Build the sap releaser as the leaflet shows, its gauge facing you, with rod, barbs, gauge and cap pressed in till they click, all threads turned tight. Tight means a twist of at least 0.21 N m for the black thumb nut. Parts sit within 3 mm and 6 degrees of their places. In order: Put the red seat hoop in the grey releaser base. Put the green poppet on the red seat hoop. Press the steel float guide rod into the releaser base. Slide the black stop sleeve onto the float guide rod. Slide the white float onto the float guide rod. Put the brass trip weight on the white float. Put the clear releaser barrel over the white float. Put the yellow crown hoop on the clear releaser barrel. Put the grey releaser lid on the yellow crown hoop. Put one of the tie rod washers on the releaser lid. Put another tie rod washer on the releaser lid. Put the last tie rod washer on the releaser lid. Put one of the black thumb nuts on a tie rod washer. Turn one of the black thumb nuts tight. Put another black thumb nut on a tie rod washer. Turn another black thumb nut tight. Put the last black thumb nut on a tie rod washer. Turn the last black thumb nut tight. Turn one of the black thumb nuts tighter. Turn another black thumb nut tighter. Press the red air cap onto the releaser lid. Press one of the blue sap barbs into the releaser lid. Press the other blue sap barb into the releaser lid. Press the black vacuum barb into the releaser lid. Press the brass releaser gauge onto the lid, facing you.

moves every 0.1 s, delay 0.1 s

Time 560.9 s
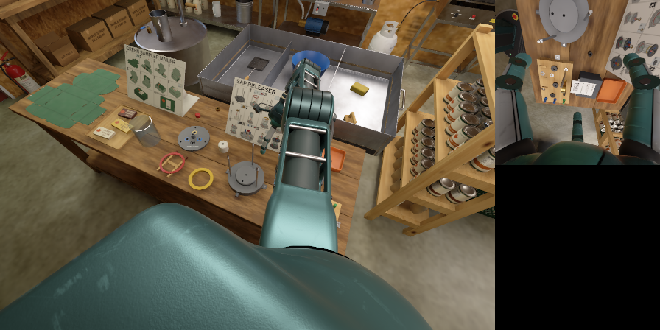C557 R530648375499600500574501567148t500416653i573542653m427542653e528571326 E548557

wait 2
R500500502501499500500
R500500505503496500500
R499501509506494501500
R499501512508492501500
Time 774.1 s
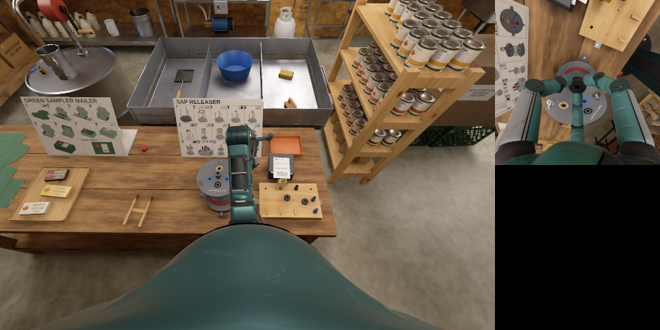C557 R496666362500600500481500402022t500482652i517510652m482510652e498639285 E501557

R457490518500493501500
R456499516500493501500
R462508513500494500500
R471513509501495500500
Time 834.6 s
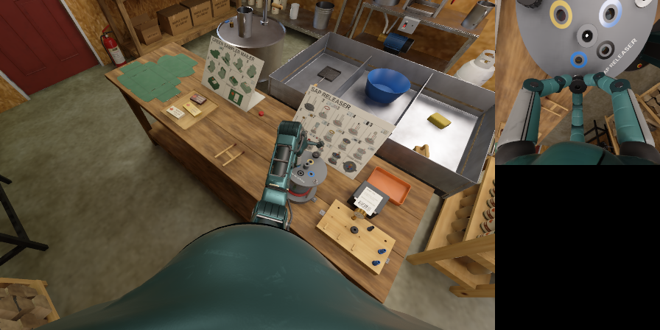C557 R543675369499600500431499427022t500481651i517510651m483510652e514633294 E501557

R500499500500555500500t500512494
R500499500500555499500
R500499500499555499500t500509496i486492493m514492493
R500499501499555500500t500503499i495497498m505497498
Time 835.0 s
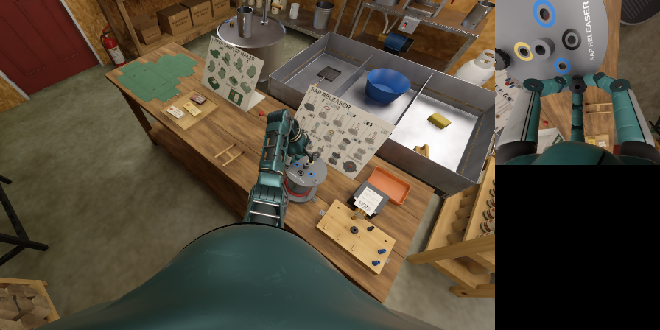C557 R543675369500600500400500500022t500481651i517510651m483510652e512626303 E501557

R500499501500551500500t500499500i501500500m499500500
R500499500500532499500t500499500m499501500
R500499500500508500500t500498500i501501500m498501500
R500500501500479501500t500498500i501501500m498501500
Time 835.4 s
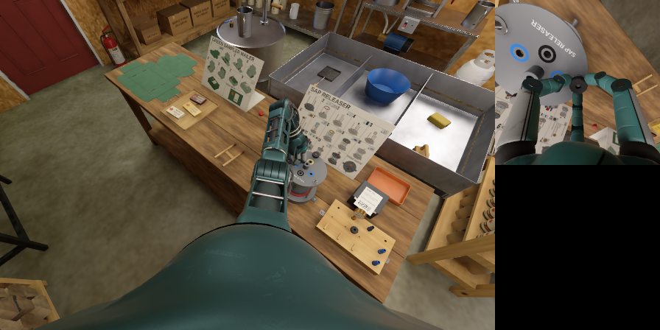C557 R543675369500600500417500556026t500480652i519511652m481511652e514613314 E501557

R500500500500457501500t500498500
R499500499500447500500i501500499
R500500499500445500500
R500500499500445500500m499501500
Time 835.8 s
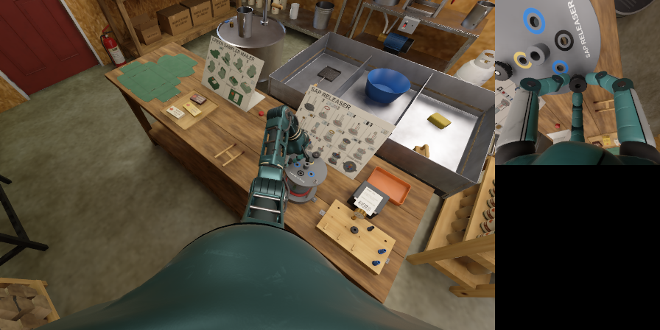C557 R543674369499600500400499497030t500477652i520512652m480512652e512623306 E501557

R501501499501445500500t500501501i499499501m502499500
R501501500501445500500t500503501i498499501m504498500
R500500500500449500500i497498501
R500500500500468500500t500501499i498499499m502499499
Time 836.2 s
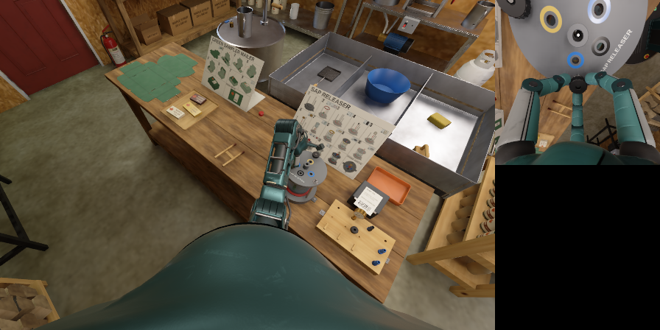C557 R543675369500600500434500425027t500479653i520511652m481511653e513632295 E501557

R501500499500492500500t500506497i492496496m508495496
R500501499500521501500t500511495i486492492m515491492
R500500499500543500500i486492493
R500500499500553500500t500511495i485491492m516491491
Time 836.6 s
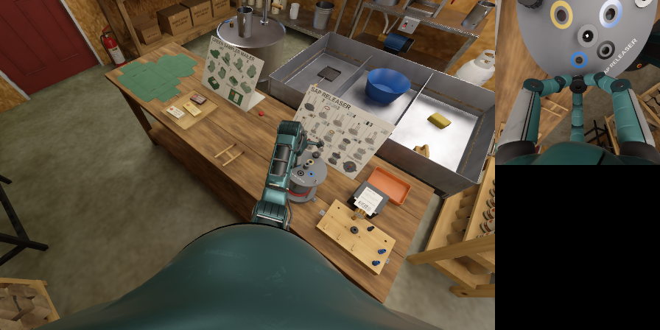C557 R543675369499600500431499427022t500482651i518510651m483510652e514632294 E501557

R500500499500555500500t500513494i483490491m518490490
R500499500500555499500i482490490m519489489
R499499500499555499500t500510495i486492493m514492492
R499499500500555500500t500503499i495497498m505497498
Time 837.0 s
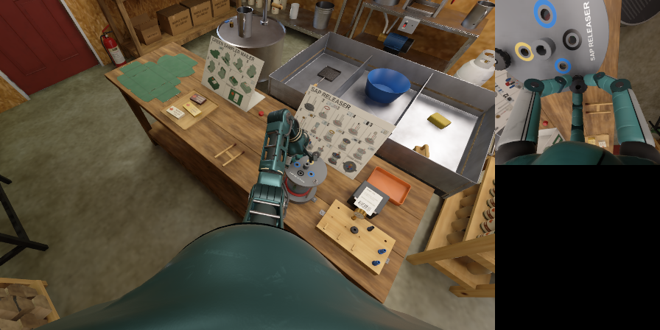C557 R543675369500600500400500500022t500482651i517510651m483510652e512626303 E501557

R499499501500551500500t500499500i501500500m499500500
R500499500500532500500t500499500i501501500m499501500
R500499501500508500500t500498500i501501500m498501500
R499500501500479500500t500498500i501501500m498501500
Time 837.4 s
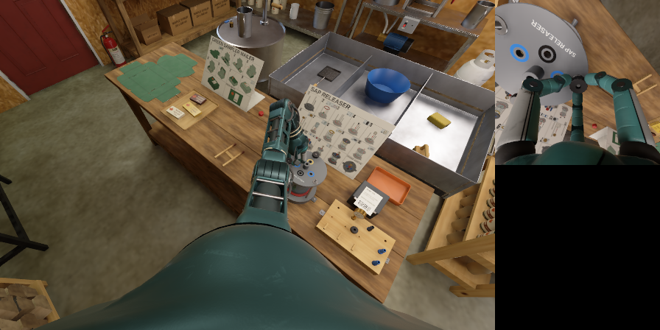C557 R543675369500600500417500556026t500480652i519511652m482511652e514613314 E501557

R499500501500457500500t500498500m498501500
R500500499500447500500i501501500
R500500499500445500500i500500499
R500500499500445500500
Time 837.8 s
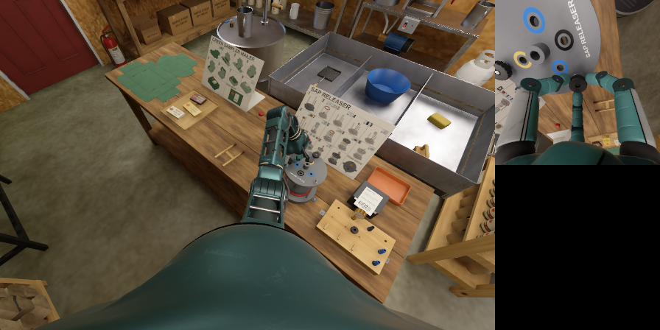C557 R543674369499600500400499496030t500478652i521512652m480512652e512623306 E501557

R501500499500445500500t500501501i499499501m501499501
R501501499500446500500t500503501i498499502m503498501
R501501500500449500500i498499501
R500500500501468500500t500502499i498499499m503498499
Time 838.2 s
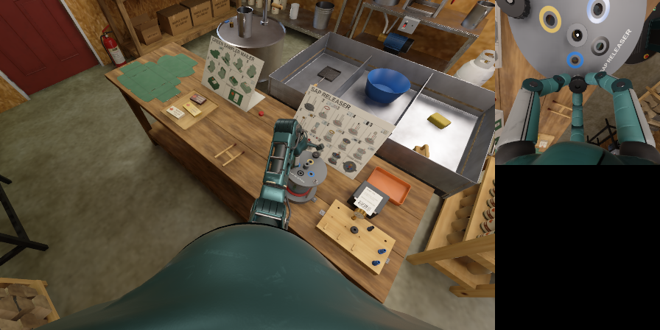C557 R543675369500600499434499425027t500479653i520511653m481511653e513632295 E501557

R500500500501492500500t500507497i491495496m510494495
R500500499500521501500t500511494i485492492m516491491
R500500499499543501500t500509496i488493494m513492493
R500500499500553500500t500510496i487493494m514492493
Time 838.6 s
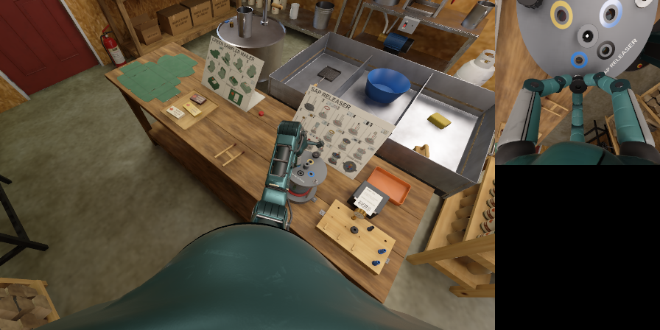C557 R543675369499600500431499427022t500481651i517510652m483510652e514633294 E501557

R500499499500555499500t500512495i485491492m516491491
R499499500500555499500t500513494i483490491m518489490
R499499500499555499500t500511495i486492493m515492492
R499499500499555500500t500503499i495497498m505497498
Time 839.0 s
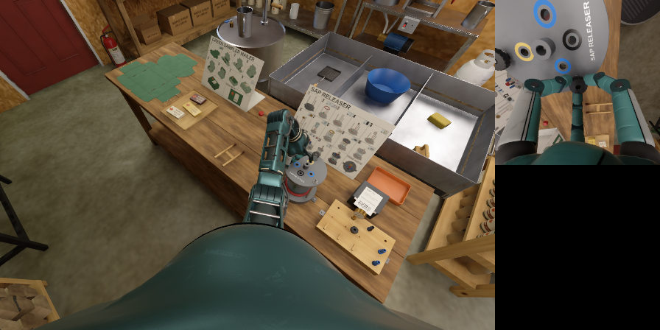C557 R543675369499600500400499500022t500482651i517510652m483510652e512626303 E501557

R499499501500551500500t500499500i501500500m499500500
R500498500500532500500t500499500m499501500
R500499501500512500500t500498500i501501500m498501500
Rt500498500i501501500m498501500
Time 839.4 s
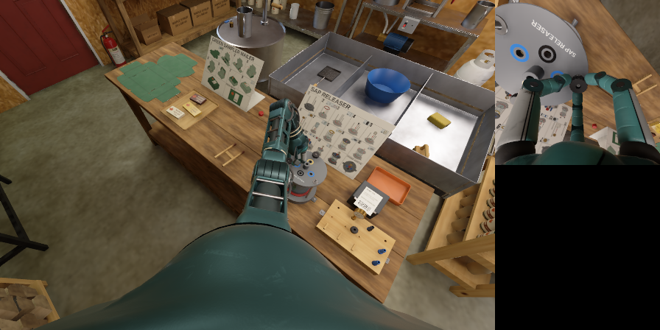C557 R543675369500600500417500556026t500480652i519511652m482511652e514613314 E501557

Rt500497500i502501500m497502500
Rm498501500
Rt500498500m498501500
R500500500500496500500
R500501500500477500500t500498500
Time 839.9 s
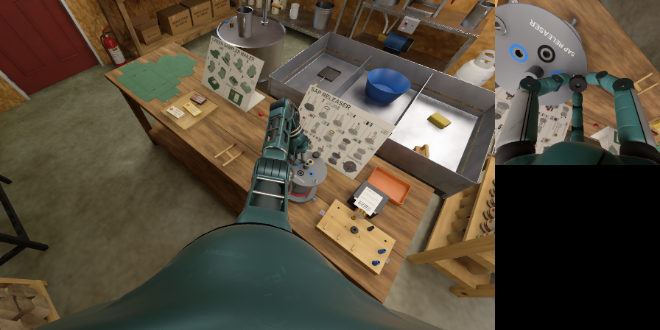C557 R543675369500600500417500556032t500476652i521512652m479512652e515612315 E501557

R499501499500457500500i501500500
R499501498500447500500
R500500499500445500500
R500500499500445500500
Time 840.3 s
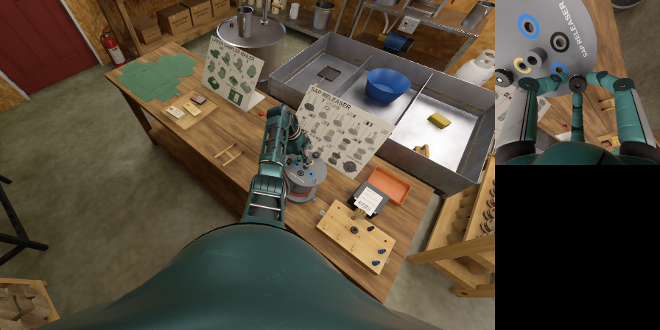C557 R543675369499600500400499507034t500474652i522513652m478513652e512623306 E501557

R501500500500446500500t500502500i498499500m502499500
R501501500500446500500t500504500i496498500m504498500
R501501500500449500500t500504500m504498500
R500500499501468500500t500504500i496498500m503498500
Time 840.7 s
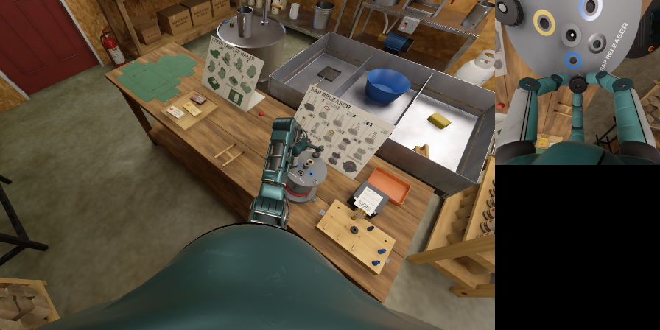C557 R543675369500600499427499432030t500476652i520512652m480512652e513632296 E501557

R500499499501492501500t500503499i495497498m505497498
R500500499500521501500t500507497i489493494m512493494
R500501500500543500500t500512494i483490490m517490490
R500500500500553499500t500513494m518490490
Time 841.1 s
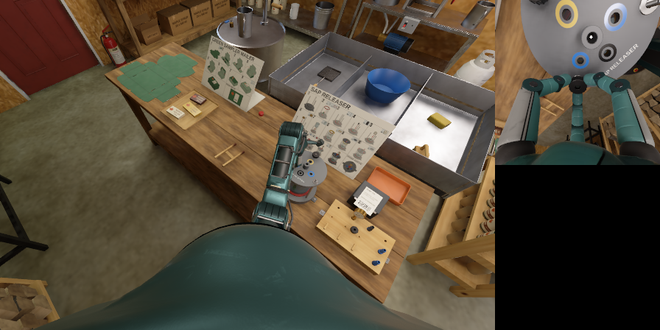C557 R543675369499600500438499422024t500480652i517510652m482510652e514633294 E501557

R500499500500555500500t500513494i482490490m519489489
R500499501500556500500
R500499501499555499500t500510496i487492493m514492493
R500499501499555499500t500503499i495497498m505497498
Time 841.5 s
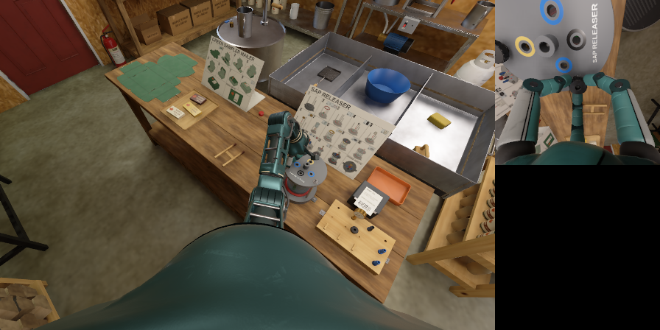C557 R543675369499600500400499490022t500481651i517510651m483510652e512626303 E501557

R500499501500551500500t500499500i501500500m499500500
R500499501500532500500t500499500m499501500
R500499501499508500500t500498500i501501500m498501500
R499499501500479501500t500498500m498501500
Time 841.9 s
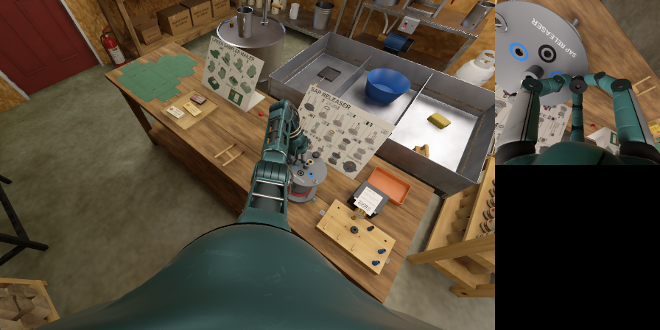C557 R543675369500600500417500555026t500479652i519511652m482510652e514613314 E501557

R499500501500457501500i501500500
R499501499500447500500i500500499
R500500499500445500500
R501500498500445500500
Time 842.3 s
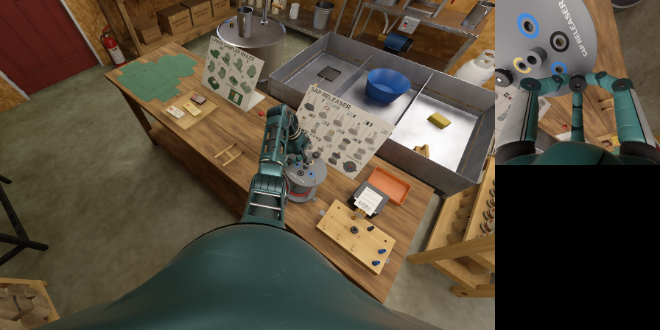C557 R543675369499600500400499507029t500477652i520512652m480511652e512623306 E501557

R501500499500445500500t500501501i499499501m501499501
R501501499500445500500t500503501i498499501m503498501
R501501500501449500500i497498501m503498500
R500500500501468500500t500503499i496498499m505497498
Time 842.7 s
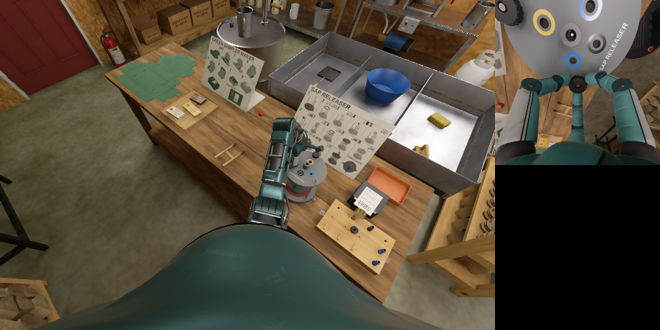C557 R543675369500600499427499431028t500478652i520511652m481511653e513632296 E501557

R500500500500492500500t500508496i489494494m512493493
R500500499500521501500t500513493i483490490m518490489
R500500499500544501500t500507496i489494494m512493494
R500499500500553500500t500509496i488493494m514492493
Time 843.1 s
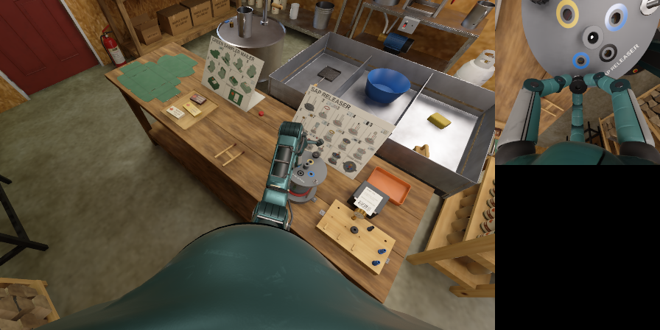C557 R543675369500600500438500421022t500481651i517510652m483510652e514633294 E501557

R499499500500555499500t500511495i485492492m516491491
R499499500500555499500t500512495i483490491m518490490
R499499501500555500500t500510496i486492493m514492493
R499499501499555500500t500503499i495497498m505497498
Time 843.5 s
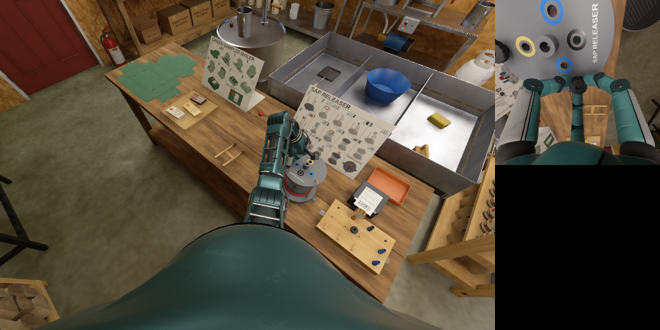C557 R543675369499600500400499490022t500481651i517510651m483510652e512626303 E501557

R499498501499551500500t500499500i501500500m499500500
R500499501499532499500t500499500m499501500
R500499501499508500500t500498500i501501500m498501500
R499499501500480501500t500498500i501501500m498501500
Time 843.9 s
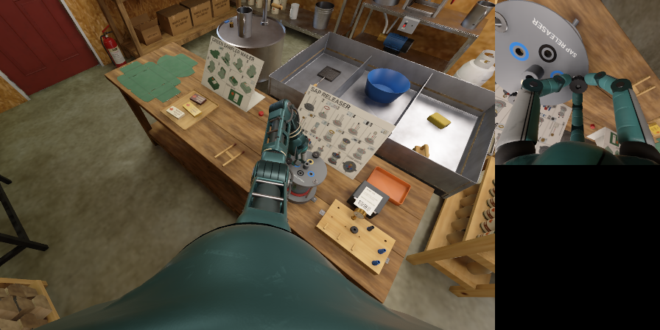C557 R543675369500600500416500555026t500480652i519511652m482510652e514613314 E501557

R499500500500457501500t500498499i501500499m498501500
R499500498500447500500
R500500498500445500500
R500501499500445500500
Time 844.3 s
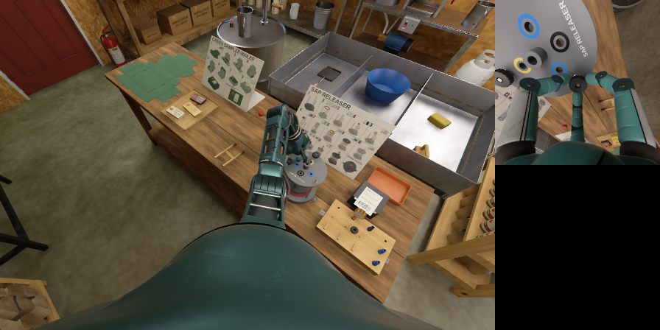C557 R543675369499600500400499507030t500477651i520512652m480511652e512623306 E501557

R501501500500445500500t500499501i500500501m502499500
R501500500500446500500t500501501i498499501m503498500
R501500499500449500500t500502501
R500500499500468500500t500503501i496498500m499500500
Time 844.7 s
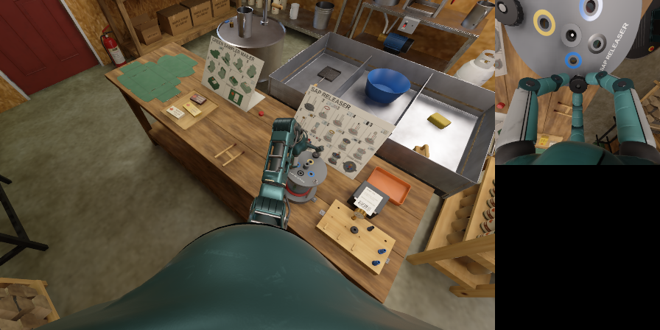C557 R543675369500600499427499432029t500477652i520512652m481511652e513632295 E501557

R500500500501492501500t500499500i499499499m502499499
R500501499500520501500t500504498i493496496m509495496
R500501499500543500500t500509495i486492492m515491492
R499500501500554500500t500513494i483490491m519489490
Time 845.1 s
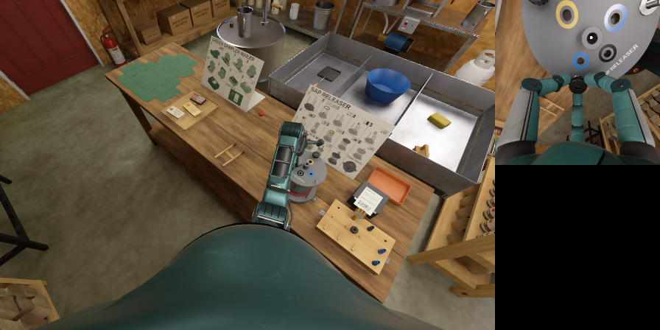C557 R543675369499600500438499421025t500479652i518510651m482511652e514633294 E501557

R500499501500555500500t500512494i483490491m520489489
R500499501500555499500
R500499502499555499500t500508496i487493493m515492492
R500499502499555500500t500503499i496497498m505497498
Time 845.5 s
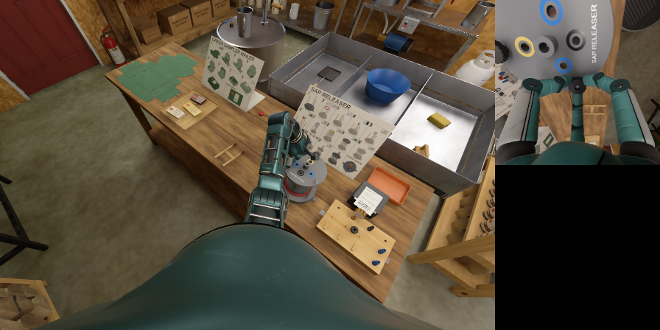C557 R543675369499600500401499490022t500481650i516509651m483510651e512626303 E501557

R500499502500551500500t500499500i501500500m499500500
R501499502499532499500t500499500m499501500
R501499501499509500500t500498500i501501500m498501500
R500500501500480501500
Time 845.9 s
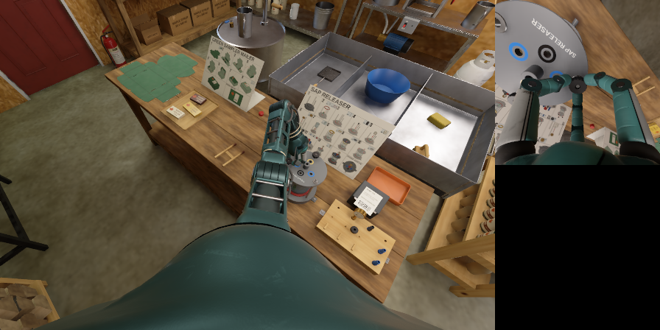C557 R543675369500600500416500555026t500479651i519511651m482511652e514613314 E501557

R499501501500457501500
R499501499499447500500
R500500499500445500500t500501500i498499499
R500500499500445500500
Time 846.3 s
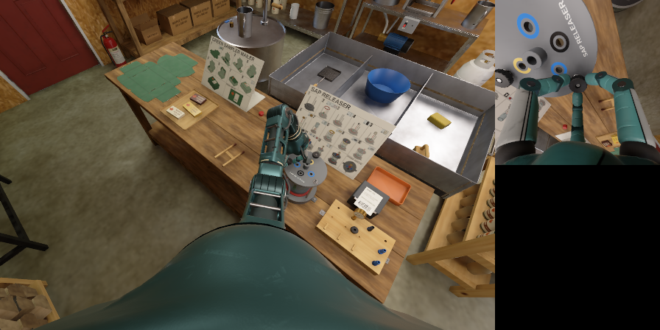C557 R543675369499600499400499507028t500478651i520511651m480511652e512623306 E501557

R501500499500445500500t500499502i502501501m501499501
R501501500500445500500t500499500i499499500m502499499
R501501500501449500500t500507497i490495496m511494495
R500500499501468500500t500514494i482490491m518490490
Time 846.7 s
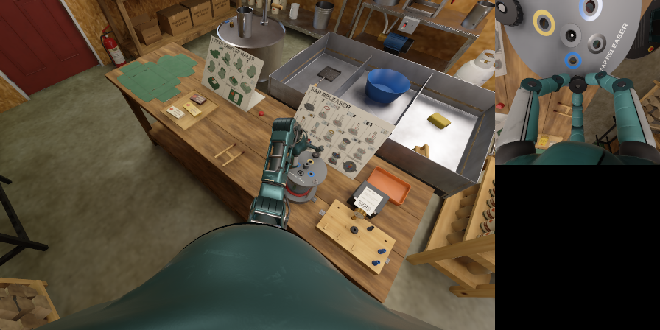C557 R543675369500600499427499432029t500477652i520512652m481511652e513632296 E501557

Rt500514494i481489490m519489490
R500500500500498501500t500511495
hold
hold
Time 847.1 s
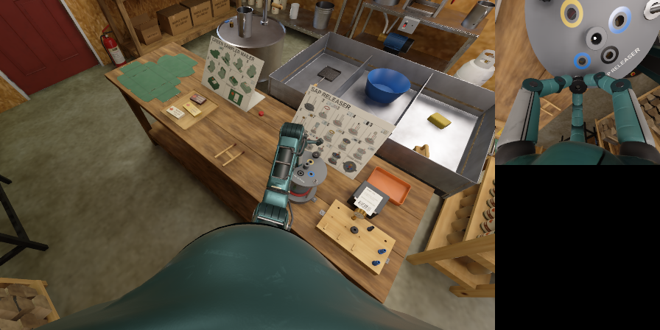C557 R543675369500600500449500414022t500482650i517510651m483510651e514633293 E501557

R500500500500523500500
R500500500499546500500
R500500500500554500500
R500499500500555499500
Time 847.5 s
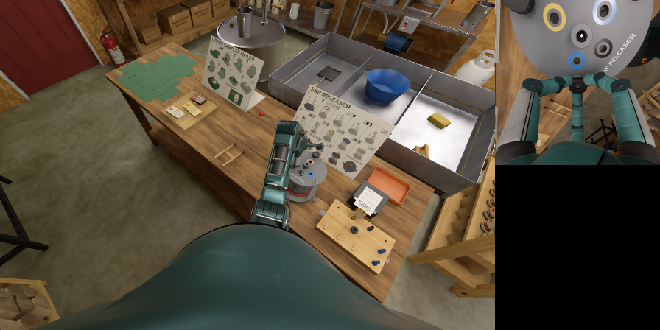C557 R543675369499600500424499435022t500482650i517510651m483510651e513632296 E501557

R499499500500555499500
R499499501499555500500t500508497i487493494m514492493
R500499501499555500500t500503499i495497498m505497498
R500499501499551499500t500499500i500500499m499500500
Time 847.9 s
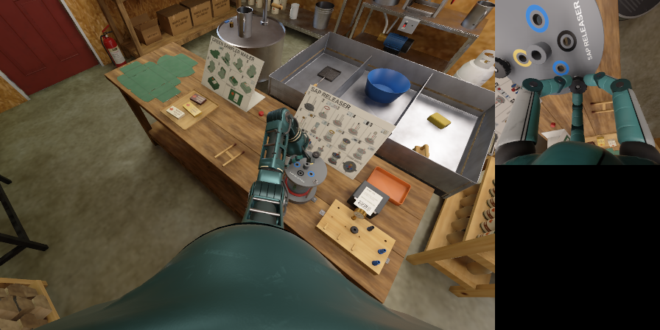C557 R543675369499600500401499511022t500482650i518510651m483510651e512623306 E501557

R500499501500532499500i501500500m499501500
R500500501500508500500t500498500i501500500m498501500
R500500501500480501500
R499500500500457501500t500500499i499500499
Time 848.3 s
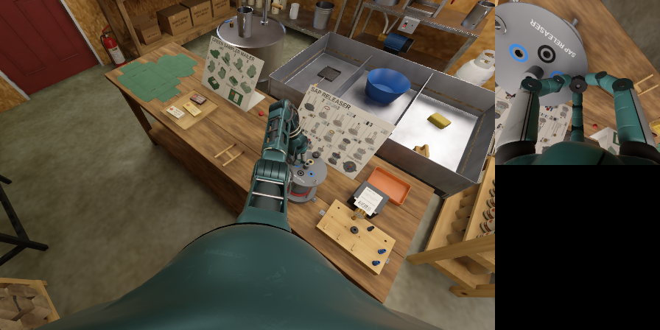C557 R543675369500600500416500554027t500479651i520512652m482511651e514613314 E501557

R499500499499447501500
R500500499499445500500
R500501499500445500500
R500501499501445500500t500498502i503501501m501500501
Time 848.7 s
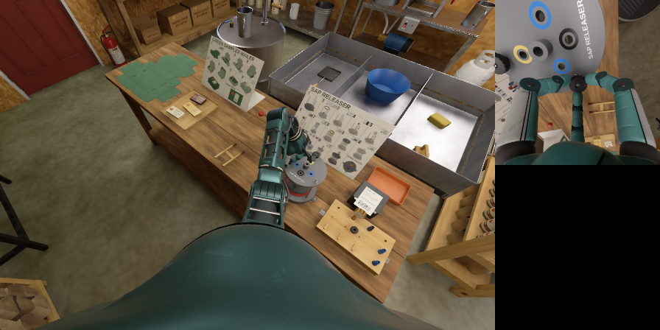C557 R543675369499600499401499486028t500479650i520512651m481511652e512626304 E501557

R500501499501445500500i499499500m502499499
R501500499500449500500t500505499i491495497m510494496
R501500500500468500500t500513495i482490492m518490491
R501500500500492500500t500513494i482490491m518489490
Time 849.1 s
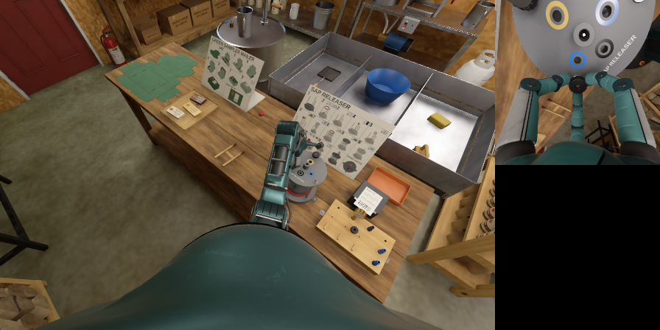C557 R543675369500600499441499419026t500479651i519511651m482510651e514633294 E501557

R501500500500521501500
R501500500500544501500
R501500500500554500500
R501500501500555499500
